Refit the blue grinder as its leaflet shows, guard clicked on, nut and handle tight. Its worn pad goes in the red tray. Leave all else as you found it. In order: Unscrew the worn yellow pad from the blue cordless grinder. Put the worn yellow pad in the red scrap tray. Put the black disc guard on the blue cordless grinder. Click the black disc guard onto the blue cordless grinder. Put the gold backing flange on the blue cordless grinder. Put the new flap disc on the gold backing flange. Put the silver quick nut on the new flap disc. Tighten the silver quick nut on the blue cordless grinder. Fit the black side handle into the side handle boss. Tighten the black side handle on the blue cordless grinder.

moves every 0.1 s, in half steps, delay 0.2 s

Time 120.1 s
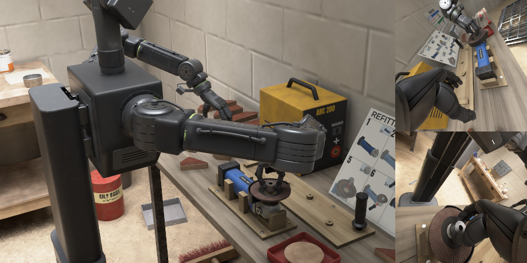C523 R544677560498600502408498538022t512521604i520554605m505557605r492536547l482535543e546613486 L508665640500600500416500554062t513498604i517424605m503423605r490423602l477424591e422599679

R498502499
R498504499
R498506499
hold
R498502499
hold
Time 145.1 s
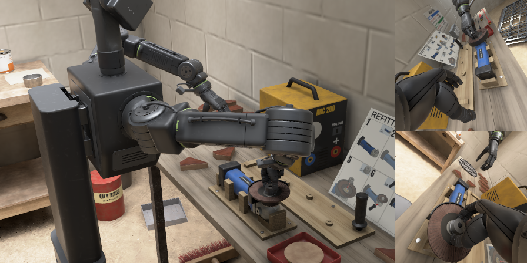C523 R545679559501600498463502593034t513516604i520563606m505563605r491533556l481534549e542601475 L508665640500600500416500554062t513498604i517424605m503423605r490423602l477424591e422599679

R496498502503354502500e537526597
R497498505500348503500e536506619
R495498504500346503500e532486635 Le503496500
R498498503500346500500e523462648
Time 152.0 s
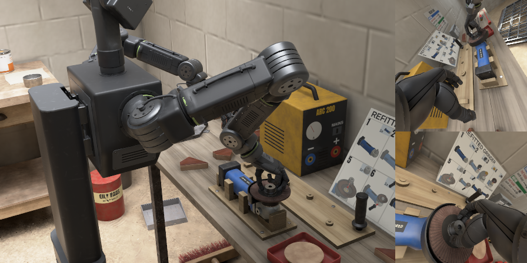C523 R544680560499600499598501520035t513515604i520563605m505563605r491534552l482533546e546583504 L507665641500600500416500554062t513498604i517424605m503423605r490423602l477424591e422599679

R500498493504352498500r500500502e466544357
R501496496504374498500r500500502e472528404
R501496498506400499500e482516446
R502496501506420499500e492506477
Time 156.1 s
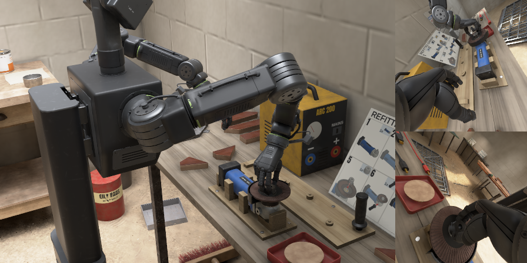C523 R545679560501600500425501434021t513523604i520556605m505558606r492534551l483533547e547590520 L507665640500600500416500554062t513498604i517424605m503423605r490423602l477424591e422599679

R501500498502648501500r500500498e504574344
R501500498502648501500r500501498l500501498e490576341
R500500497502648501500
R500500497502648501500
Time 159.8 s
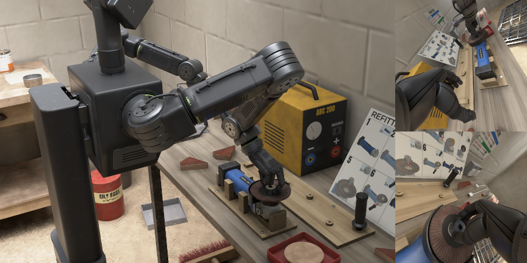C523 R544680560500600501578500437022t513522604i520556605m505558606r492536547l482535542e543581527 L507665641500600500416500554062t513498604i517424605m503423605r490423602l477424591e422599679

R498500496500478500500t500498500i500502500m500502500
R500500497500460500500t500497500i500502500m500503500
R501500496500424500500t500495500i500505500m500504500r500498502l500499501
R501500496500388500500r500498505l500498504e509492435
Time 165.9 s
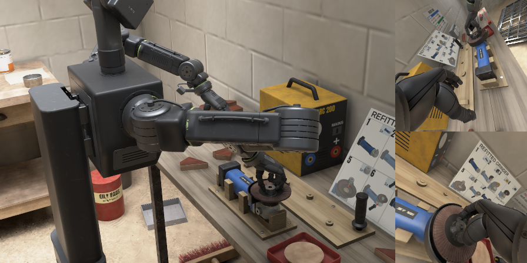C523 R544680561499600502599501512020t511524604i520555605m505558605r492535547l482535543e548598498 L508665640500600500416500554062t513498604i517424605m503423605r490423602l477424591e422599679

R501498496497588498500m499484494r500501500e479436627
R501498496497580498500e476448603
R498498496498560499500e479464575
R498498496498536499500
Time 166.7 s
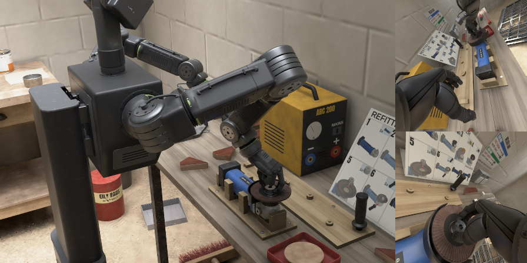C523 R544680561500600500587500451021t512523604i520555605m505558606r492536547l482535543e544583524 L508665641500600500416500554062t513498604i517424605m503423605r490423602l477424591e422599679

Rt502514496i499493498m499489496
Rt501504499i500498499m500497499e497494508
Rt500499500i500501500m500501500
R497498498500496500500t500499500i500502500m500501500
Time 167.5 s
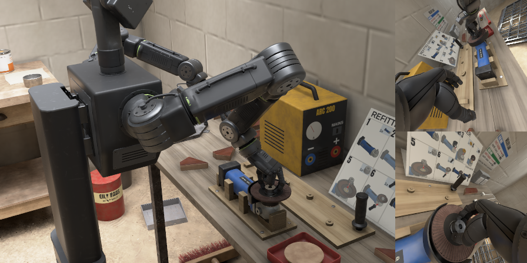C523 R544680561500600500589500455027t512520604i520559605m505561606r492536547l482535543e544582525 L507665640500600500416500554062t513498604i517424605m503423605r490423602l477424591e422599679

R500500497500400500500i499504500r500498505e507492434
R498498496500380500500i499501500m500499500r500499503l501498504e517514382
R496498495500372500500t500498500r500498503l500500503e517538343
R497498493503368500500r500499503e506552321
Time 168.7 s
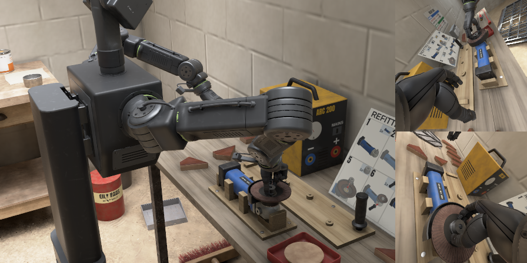C523 R544680560500600499528501596034t513516604i520563605m505563605r492533555l482533550e541591478 L507665640500600500416500554062t513498604i517424605m503423605r490423602l477424591e422599679

hold
Rt500501500
hold
hold
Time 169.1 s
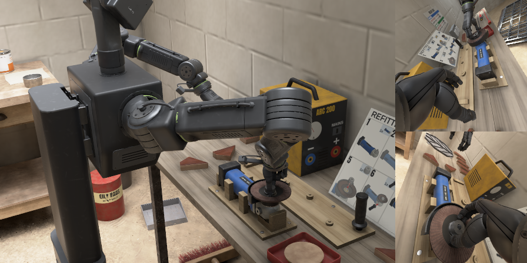C523 R544680560500600500520500598035t513515605i520563605m505563605r492533555l482533550e541590478 L507665640500600500416500554062t513498604i517424605m503423605r490423602l477424591e422599679

R497500498500498500500t500504499i500497500m500497500e501506496
Rt500510499i500491500m500491500e501508496
Rt500512500i500489500m500489500
Rt500504500i499500500m500499500
Rt502518494i498496498m499495496r500501498l500500499
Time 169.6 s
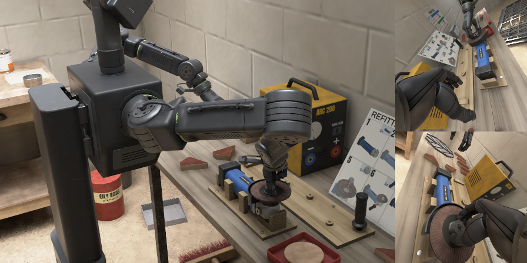C523 R544680560500600500519500598024t512520605i520556605m505556606r492533555l482533550e541591477 L507665640500600500416500554062t513498604i517424605m503423605r490423602l477424591e422599679

Rt504534484i498486495m499486492r500500497l500500498
Rt506542476i498480492m499481490
Rt506540478r500500498l501500498
R498498503500506500500t506542476i497477491m500478490r500500498l501500498
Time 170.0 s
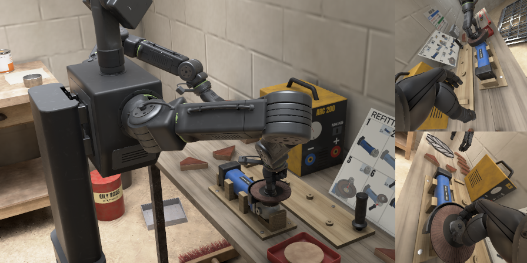C523 R544680560500600500519500598021t513523604i520557605m505557604r492533553l482533548e541592477 L508665640500600500416500554062t513498604i517424605m503423605r490423602l477424591e422599679

R498498503500522500500r500500498e496542475
R499498502500536500500t503539477i494480492m502477489r500500498l500500498
R501498498501544498500i494492497m506475487r500500498l500500498e491570464
R504500498501548498500t500534479m505477488r500500498
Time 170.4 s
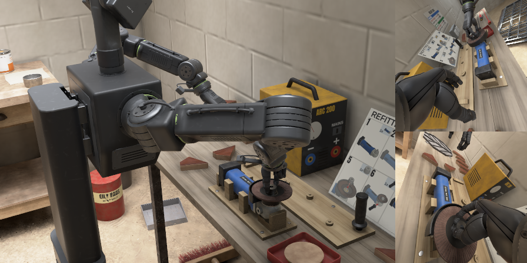C523 R543680560500600500527501596011t516528603i522546602m499557605r492533551l483533546e541596474 L507665640500600500416500554062t513498604i517424605m503423605r490423602l477424591e422599679

R508500496501550498500t501533481i498492496m501475488l500501498
R510500492500552500500t498524486i498488495m500473488r499501499
R510500492500552500500t497523487i498490495
R508500489500552500500t497515492i496487495m494479492r500501499l500501499
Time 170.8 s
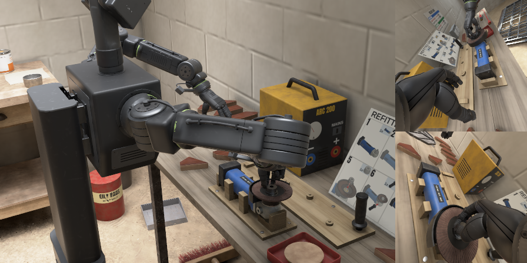C523 R543680562500600500550500586000t520543597i521548603m510555605r492533549l482534544e540604472 L507665641500600500416500554062t513498604i517424605m503423605r490423602l477424591e422599679

R506500485501552498500t496510496i496489496m497482493r500501499
R505500482501552498500t496504499i498491498m497486495
R505502482501552498500t495499501i499494498m496489496r500501499
R505504482500552500500t494495502i499496498m496490496e515510538
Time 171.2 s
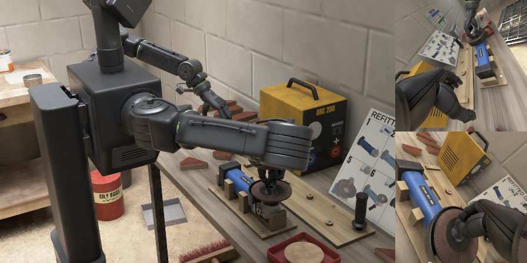C523 R543679562500600500572500570000t521545598i520550605m509554606r492535548l482535543e542608475 L507665641500600500416500554062t513498604i517424605m503423605r490423602l477424591e423598679

R502504484500552500500t492492503i500497499m498490496r500501499e519502543
R502504484497544500500t490491504i500499500m499491497
Rt490490504m499492497r500501501l500500501
Rt490492504r500500501
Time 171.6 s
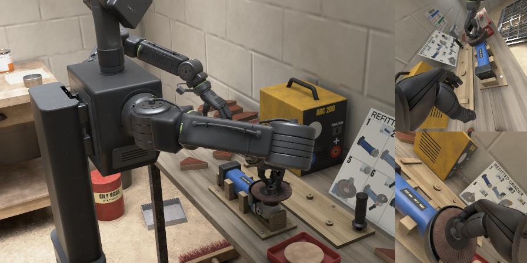C523 R544679562500600501587499549000t524542599i520550605m506557607r492536547l482535543e544608481 L507665641500600500416500554062t513498604i517424605m503423605r490423602l477424591e423598679

Rm499491496r500500501
Rt490494503i500498499m499490496
hold
R499500494500500500500t490495502
Rr499500499l500500499
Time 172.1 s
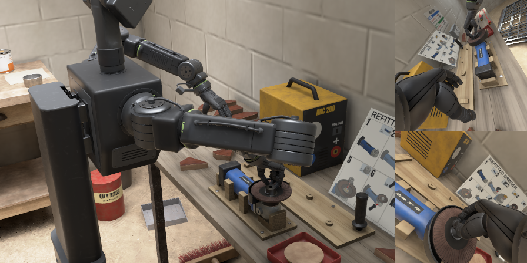C523 R544679562500600500590500544000t524541600i520550605m506557607r492536548l482535544e545608482 L507665641500600500416500554062t513498604i517424605m503423605r490423602l477424591e423598679

hold
hold
hold
R498498496500500500500
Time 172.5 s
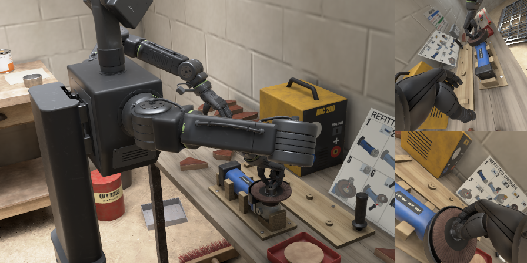C523 R544679562500600501590499544000t523539600i520549604m506556607r491536547l481535543e545608483 L508665641500600500416500554062t513498604i517424605m503423605r490423602l477424591e422598679

hold
hold
hold
hold
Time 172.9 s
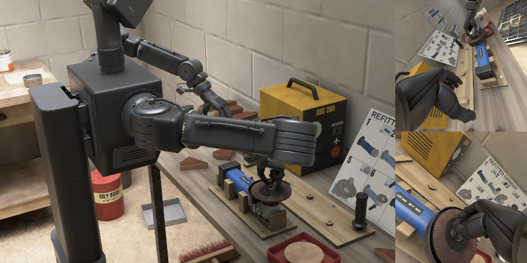C523 R544678562500600501590499544001t521538600i520549604m506555607r491536547l481535543e545608483 L507665641500600500416500554062t513498604i517424605m503423605r490423602l477424591e422598679

R500500497
hold
hold
R499500494r500501500
hold
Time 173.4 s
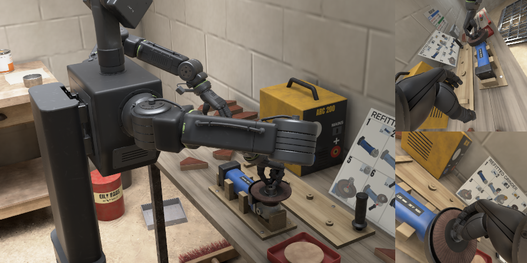C523 R544678563500600501590499544001t520537601i520549604m506553606r491536547l481535543e545608484 L507665641500600500416500554062t513498604i517424605m503423605r490423602l477424591e422598679

Rt494496502i500501501m500495498r500500501l500500501
Rt493488503i500507501m500502499l500500502
Rt493480503i500513501m500508499r500499504l501498506
Rt494479503i500513501m499510500r500498507l501499504
Rt494482501i500508500m499508499
Rt497491500m500503500l500500501
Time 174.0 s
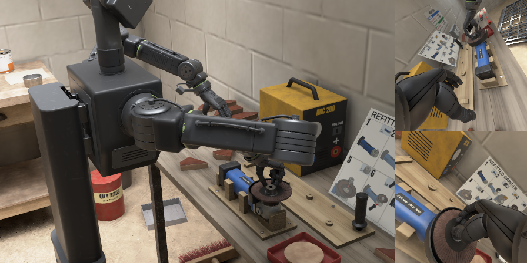C523 R544678563500600501590500544027t515521604i520560605m506560605r491535552l482533548e545608484 L507665640500600500416500554062t513498604i517424605m503423605r490423602l477424591e422598679

Rt499498500r500500502l500500501
Rt500501500l500500501
Rl500500501
Rt500501500
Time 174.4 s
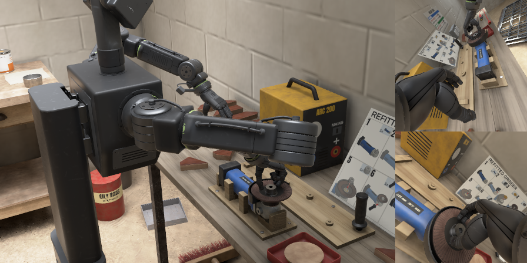C523 R544678562500600501590500544038t512513604i520563605m505564605r491534555l482533549e545608484 L508665640500600500416500554062t513498604i517424605m503423605r490423602l477424591e422598679

hold
Rl501500501
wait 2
R498502489
R499502480497498500500
R501496478497490500500
R500488483497478500500
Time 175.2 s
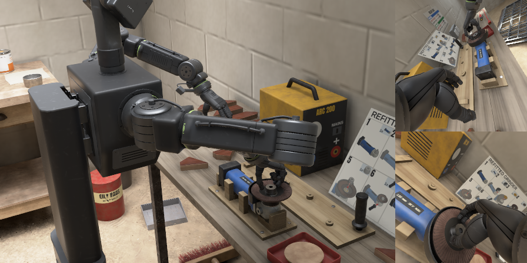C523 R544678562500600501590500544036t512515604i520564605m505564605r491534556l482533550e545608482 L507665640500600500416500554062t513498604i517424605m503423605r490423602l477424591e422598679

R501484488500456500500
R499482492500434500500
R499484492500410500500
R497488493499392502500
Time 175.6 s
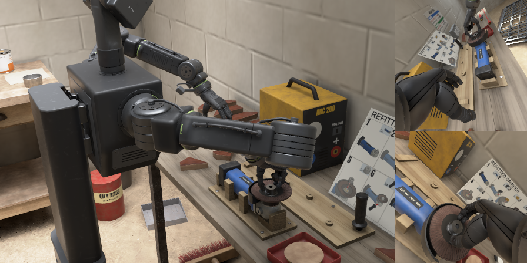C523 R544677559500600499582501557036t512515604i520564605m506564605r491534556l482533550e542606475 L507665640500600500416500554062t513498604i517424605m503423605r490423602l477424591e422598679

R499492494502382501500e472482453
R501492498503380502500e484488474
R504494501504384501500e496496495
R505494503504386501500e508508510
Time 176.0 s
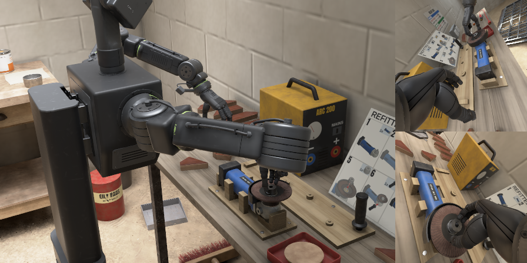C523 R543676558499600497537503593036t512515604i520564605m506564605r491534556l482533550e537603467 L507665640500600500416500554062t513498604i517424605m503423605r490423602l477424591e422598679

R502494504506392502500
R499494504505400503500
R497494505505420503500
R495496504505442503500
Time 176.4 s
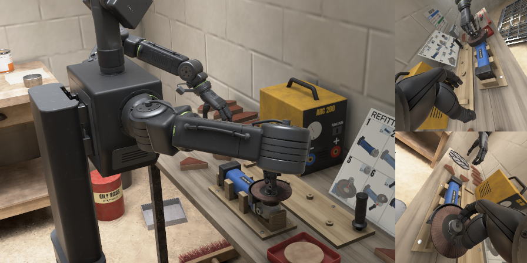C523 R545676558501600497476503597036t512515604i520564605m506564605r491534556l482533550e539605470 L508665640500600500416500554062t513498604i517424605m503423605r490423602l477424591e422599679

R496496502504464501500
hold
hold
hold
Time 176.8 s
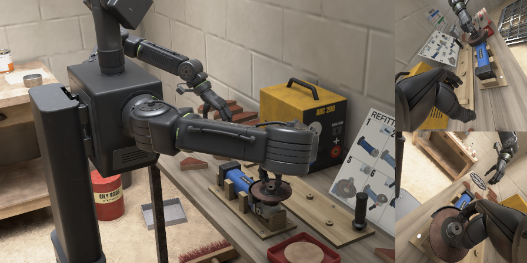C523 R544675559500600500447500585036t512515604i520564605m506564605r491534556l482533550e541607473 L508665640500600500416500554062t513498604i517424605m503423605r490423602l477424591e422599679

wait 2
Rt500499501i500502501m500499499
Rt500493501i498509501m499488493
Rt500484501i495518501m499476478
Rt500479499i495521498m500476469
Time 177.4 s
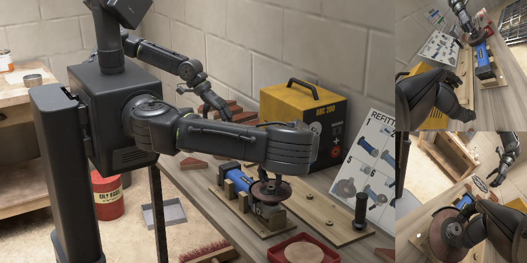C523 R544675559500600500446500584038t512512605i519567606m505560603r491534556l482533550e541607473 L508665640500600500416500554062t513498604i517424605m503423605r490423602l477424591e422599679

Rt500482498i495515497m501488470
Rm501498482
Rm500499492
Rm500499495
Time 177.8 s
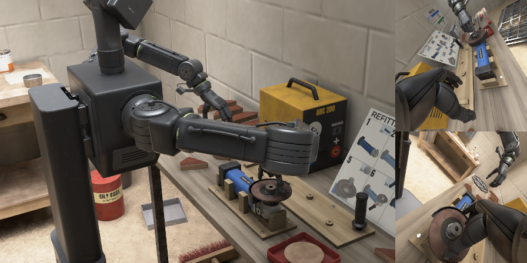C523 R544675559500600500446500584059t512490604i513588604m505537567r491534556l482533550e541607473 L508665640500600500416500554062t513498604i517424605m503423605r490423602l477424591e422599679

Rt501504501i500499500
Rt501511501i500493501
Rt500515501i500488501
Rt500513500i500489500
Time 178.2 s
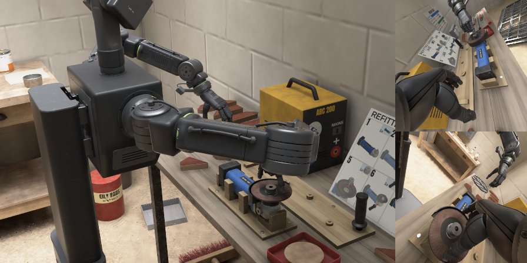C523 R544675559500600500446500584053t513494604i513584605m505536562r491534556l482533550e541607473 L508665640500600500416500554062t513498604i517424605m503423605r490423602l477424591e422599679

Rt500512500
Ri500492499
Rt500506500i500490500
Rt500504500i500495500
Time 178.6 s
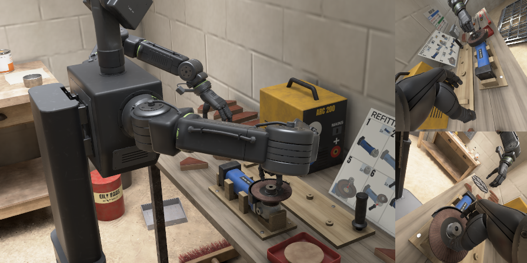C523 R544675559500600500446500584031t513510604i513572605m505536562r491534556l482533550e541607473 L508665640500600500416500554062t513498604i517424605m503423605r490423602l477424591e422599679

Ri500495500
Rt500499500i500499500
Rt501510499i501488498m500500499r500500499l500500499
Rt500502500i500499500m500501500l500499500
hold
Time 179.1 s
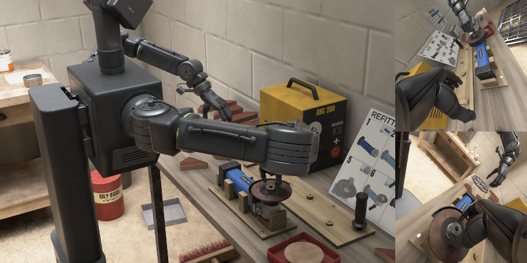C523 R544675559500600500446500584024t513513604i513564605m505536562r491534556l482533550e541607473 L508665640500600500416500554062t513498604i517424605m503423605r490423602l477424591e422599679

R498504499m500500501
R499510502
R500516503497500500500
R499520504
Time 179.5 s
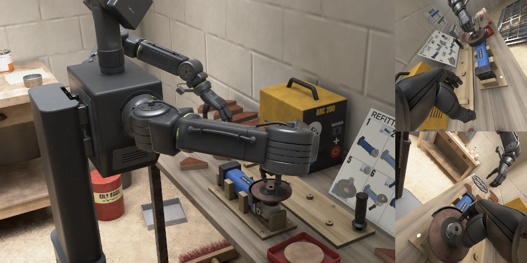C523 R544675559500600500446500584021t513516604i513563605m505537563r491534555l482532550e541607473 L507665640500600500416500554062t513498604i517424605m503423605r490423602l477424591e422599679

R500520503
R499518502
R498514499
hold
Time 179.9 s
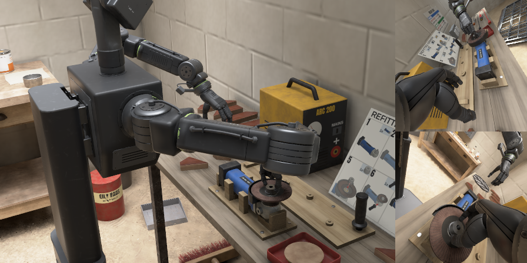C523 R545679560500600499446501584022t513516605i513563605m505537563r491534555l482532550e542608475 L508665640500600500416500554062t513498604i517424605m503423605r490423602l477424591e422599679

R498504499e502498504
Re502496504
hold
hold
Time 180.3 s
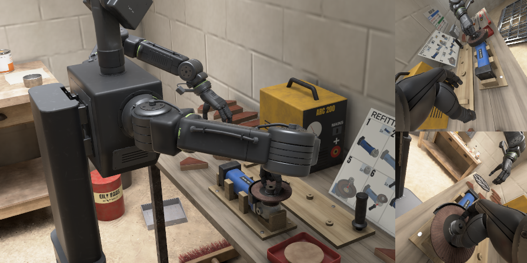C523 R544680560500600499446501584021t513516604i513563605m505537563r491534555l482532550e542608476 L507665640500600500416500554062t513498604i517424605m503423605r490423602l477424591e422599679

Rt499499500
hold
Rt500504500i500496500
R497498500503498500500t500510500i500491500
R496496502t500508500
R496496502503498500500t501510497i501488497m500500498r500500499l500501499
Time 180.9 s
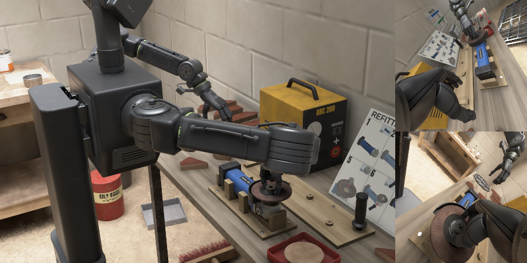C523 R545680560500600499446501584018t513518604i513561605m505537563r491534555l482532550e542608476 L507665640500600500416500554062t513498604i517424605m503423605r490423602l477424591e422598679

Rt503524491i504476490m500500497r500500498l501500498
Rt504537481i506465481r500500497l501500498
Rt505537481i505466481m500500497l501500498
Rt505539479i505464479r500500498l501500498
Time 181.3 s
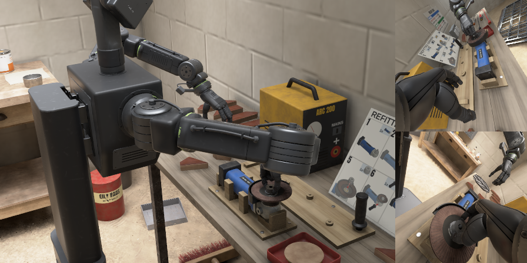C523 R544680560500600500445500583012t513522604i515556605m505537560r491534554l482533549e542609476 L508665640500600500416500554062t513498604i517424605m503423605r490423602l477424591e422598679

Rm500500497r500500498l500500498
Rr500500498l500500498
hold
Ri507464480m500500498r500500498l500501498
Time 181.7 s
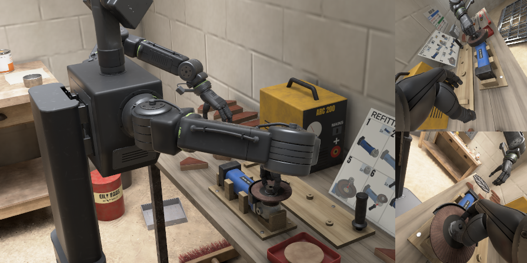C523 R544680560500600500445500583011t512523604i513556605m505537556r492534550l482533545e542609476 L508665640500600500416500554062t513498604i517424605m503423605r490423602l477424591e422598679

hold
R497498500500510500500
R497498500500522500500m500501498r500501499l500501499
R497496500500534500500
R499496502500540500500
R499496502503542500500e493486483
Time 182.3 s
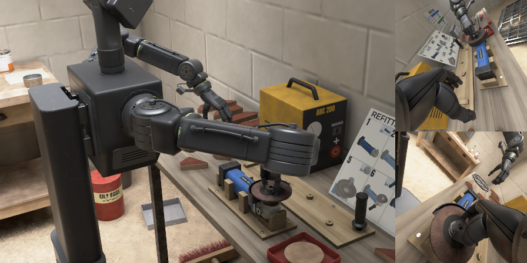C523 R544680560500600500450500587011t511523604i513556605m505537554r492534548l482534544e541608474 L508665640500600500416500554062t513498604i517424605m503423605r490423602l477424591e422598679

R500498500501544498500t510539479m500500499r500501499
R500498500501544498500
R502498501500544500500
R502498501500544500500t514538479r500501499
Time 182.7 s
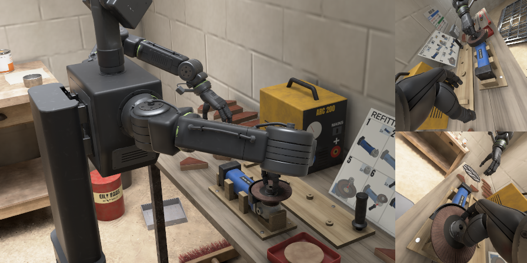C523 R544680560500600500471500596011t507523604i514556605m505538553r492535548l482535543e540606472 L507665640500600500416500554062t513498604i517424605m503423605r490423602l477424591e422598679

R502496501500544500500e493504485
R502496501500536500500
Rt516539479
hold
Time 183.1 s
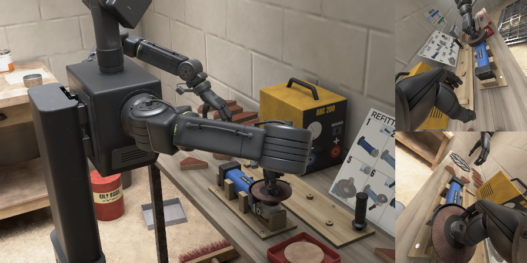C523 R544680560500600500493500600011t506523603i515556605m505538552r492536547l482535543e539606470 L507665640500600500416500554062t513498604i517424605m503423605r490423602l477424591e422599679

Rt518539478
hold
hold
R503496500501512498500
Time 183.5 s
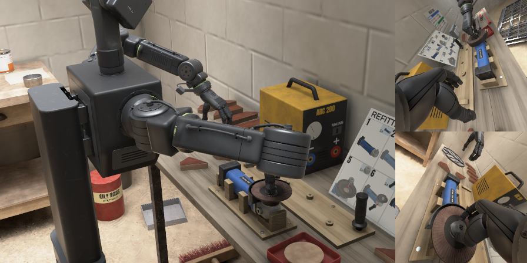C523 R544680560500600500500500600011t506523604i515556605m505538552r492536547l482535543e539606469 L507665640500600500416500554062t513498604i517424605m503423605r490423602l477424591e422599679

R501496498501522498500t518539477
R500498500500532500500
R500498500500536500500
R500498500500528500500
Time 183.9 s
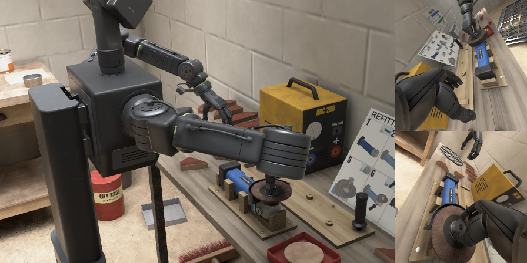C523 R544680560500600501506499600011t508523604i515556605m505538552r492536547l482535543e538607468 L508665640500600500416500554062t513498604i517424605m503423605r490423602l477424591e422599679

hold
hold
hold
R498500499500500500500
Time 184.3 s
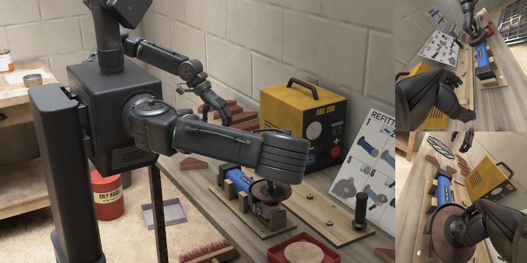C523 R544680560500600501518499598011t507523604i516556605m505538552r492536547l482535543e538608468 L507665640500600500416500554062t513498604i517424605m503423605r490423602l477424591e422599679

hold
hold
hold
hold
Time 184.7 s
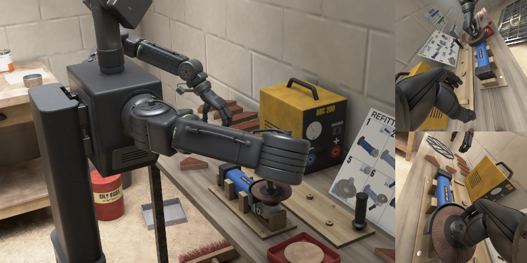C523 R544680560500600501518499598011t507523604i515556605m505538552r492536547l482535543e538608468 L508665640500600500416500554062t513498604i517424605m503423605r490423602l477424591e422599679

R500498500498514499500
R502496501497522498500
R502496501498522499500
R503496500498516499500
